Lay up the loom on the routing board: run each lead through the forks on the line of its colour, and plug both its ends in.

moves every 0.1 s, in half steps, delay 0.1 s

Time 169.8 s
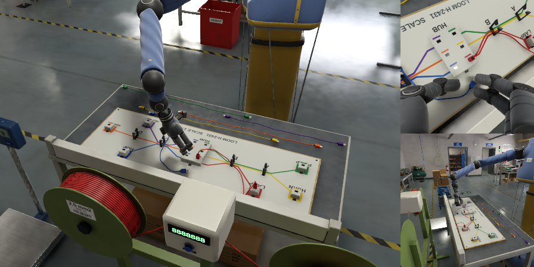C540 R485762538535594502548484414026t500475658i515523660m485524660e455646640

R504524475518526474500e584516412
R501528477515520479500e601524412
R501538484509514486500e605532416
R501540484504508495500e604538425
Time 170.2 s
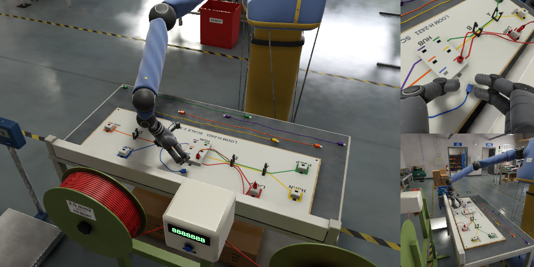C540 R486769532555583507528490404027t500475658i515524660m485524660e470649624

R500538490e589536443
R502536496500500500500e577536456
R501526502e559532472
R502516503500500503500
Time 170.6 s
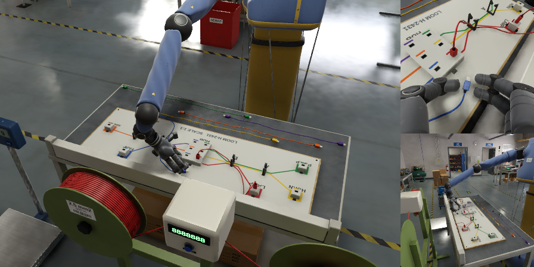C540 R485777529558581507524491403027t500475658i515524660m485524660e487655613

hold
R505510506m500504501
Rm500505501
Rm500507502
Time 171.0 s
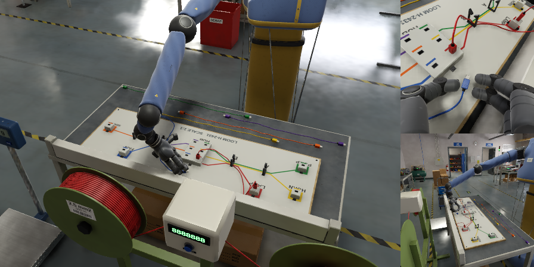C540 R485779528557582505525488404024t500475658i515524660m485519659e489656612

Rm500509502
Rm500510503
Rm500511503
Rm500511503
R509508509t500501500m500505502
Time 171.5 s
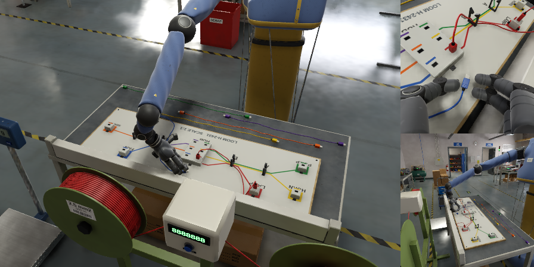C540 R484779528556582504526487404025t500475658i515524660m485520660e488657613

R509516513505506496500t500502500i500498500m500505501e501512504
R511520515498506497500e468512528
R508524521496506495500e458514538
R507522527498504494500m500508502e472516533
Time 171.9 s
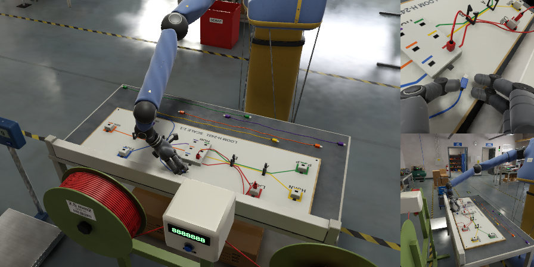C540 R485780527556583498524481405022t500476658i515522660m485519659e480657619

R508516521503504493500m500506502
R509506513505502496500
hold
Rm500501501
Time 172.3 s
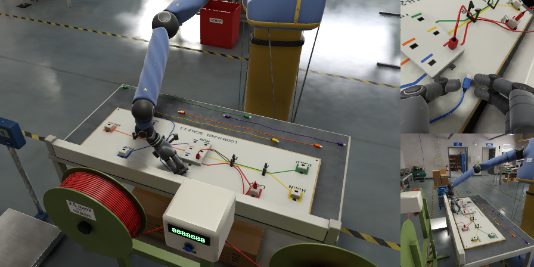C540 R485782529557582494523477405025t500477659i515522660m485525661e470658628

R502494503500500500500t500501500i500499500m500497500
Rt500502499m500497498
Rt500505498i500496498m500496497
Rt500507497i500495498m500494497
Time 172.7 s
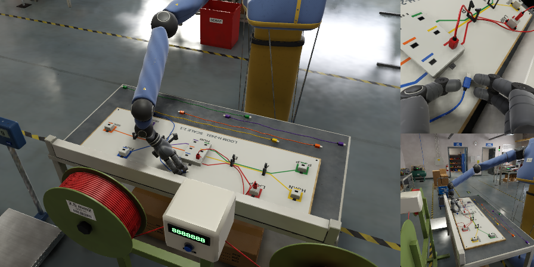C540 R485782529557582494523477405022t500478658i515521660m485523660e469657629

Ri500495498
R506496505
Rt500495503i500503502m500501502
R506500505m500502502
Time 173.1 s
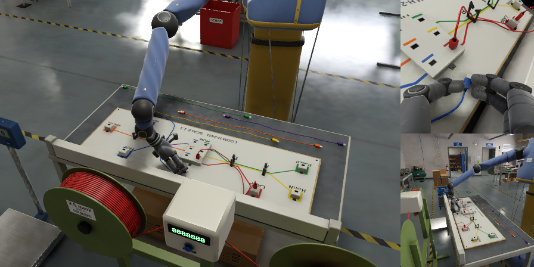C540 R485782529557582494523477405011t500484656i515516658m485519658e470657628

R506504505497498500500
R506506505
R505506506498498501500
R505508506
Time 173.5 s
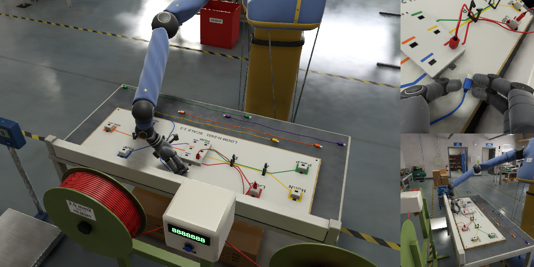C540 R485784529558581494524476406019t500478659i515520660m485520660e470658629

R502492503
R504486502
hold
hold
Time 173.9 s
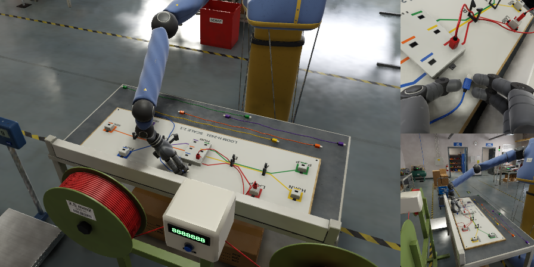C540 R485783529557582494524476406019t500478659i515520660m485520660e469658629

hold
hold
R505498506497500500500
R505496506492500499500
R502496506487502499500
